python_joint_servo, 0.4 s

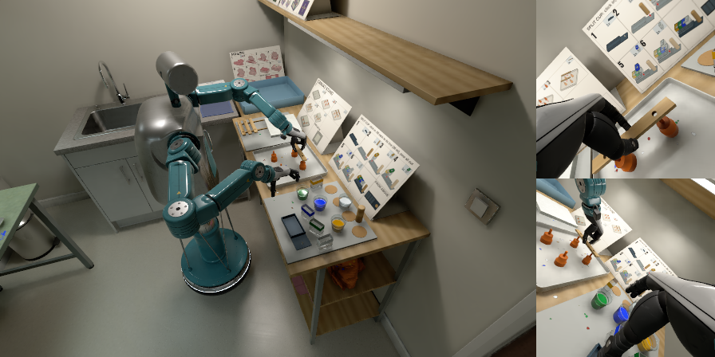R joints 114 101 -109 135 71 -45 22, 403 -344 1072, 19 7 -98, 92 33 21, 96, tips 15 -12 123, 21 106 124, 4 106 125. L joints 97 4 -106 73 58 -66 83, 587 -18 989, 0 0 -100, -100 -3 0, 5, tips 15 -31 124, 16 -63 125, 6 -41 64. Torso joints 353. Base. Camera 169 -1118 1832, 16 73 -66, 96 -27 -6
right.servo_j([1.987, 1.756, -1.906, 2.354, 1.238, -0.784, 0.376])
right.gripper.move(0.096)
right.move_thumb(0.015, -0.012, 0.123)
right.move_index(0.021, 0.106, 0.124)
right.move_middle(0.004, 0.106, 0.125)
left.servo_j([1.692, 0.071, -1.856, 1.283, 1.017, -1.154, 1.455])
left.gripper.move(0.005)
left.move_thumb(0.015, -0.031, 0.124)
left.move_index(0.016, -0.063, 0.125)
left.move_middle(0.006, -0.041, 0.064)
torso.move(0.353)
base.move(0.000, 0.000, 0.000)

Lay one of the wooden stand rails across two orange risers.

left.servo_j([1.685, 0.059, -1.866, 1.273, 0.997, -1.162, 1.474])
left.gripper.move(0.000)
left.move_thumb(0.016, -0.046, 0.120)
left.move_index(0.018, -0.049, 0.121)
